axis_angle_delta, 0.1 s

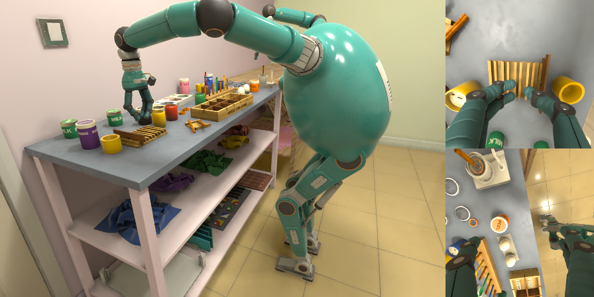R 371 -364 1042, 0 0 -100, -99 17 0, 126, tips 0 -75 146, 12 74 147, -12 74 147. L 511 524 928, -1 0 -100, 1 100 0, 13, tips 0 15 146, 12 -15 147, -12 -15 146. Base. Camera -121 1109 1167, 44 -80 -41, -88 -47 -3

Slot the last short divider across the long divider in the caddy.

right position: 0.0 0.0 0.0; thumb: 0.0 0.0 0.0; index: 0.0 0.0 0.0; middle: 0.0 0.0 0.0
left position: 0.8 4.0 -0.5; rotation: 0.96 -0.18 0.20 0.5; gripper: 1.3; index: 0.0 0.0 0.0; middle: 0.0 0.0 0.0
base: 0.0 0.0 0.0
